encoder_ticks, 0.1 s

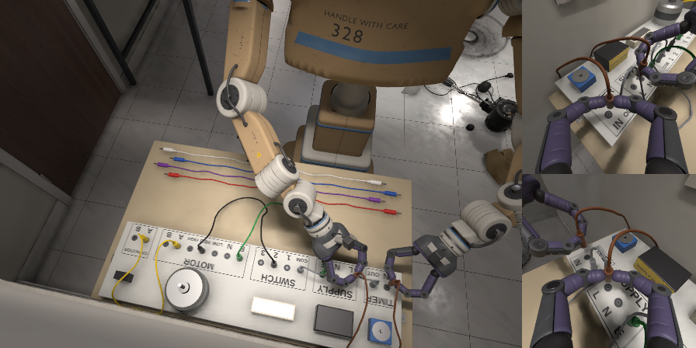R joints 55 4 -62 52 -30 -11 137, 580 49 102, 49 67 -56, 80 -59 -1, 7, tips 0 -13 130, 0 11 131. L joints 42 25 -38 73 -42 -16 133, 580 129 104, 57 -60 -56, -72 -70 2, 7, tips 0 13 130, 0 -11 131. Torso joints 583. Base. Camera 743 -113 890, -44 -12 -89, -20 98 -4
2676,2097,1348,2645,1705,1921,3602,7,0,-13,130,0,11,131,2520,2336,1610,2874,1565,1872,3558,7,0,13,130,0,-11,131,583,0,0,2048

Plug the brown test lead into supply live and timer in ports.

2668,2089,1343,2617,1719,1940,3585,0,0,-4,125,0,-5,120,2521,2331,1602,2853,1572,1875,3541,0,0,5,125,0,4,122,583,0,0,2048
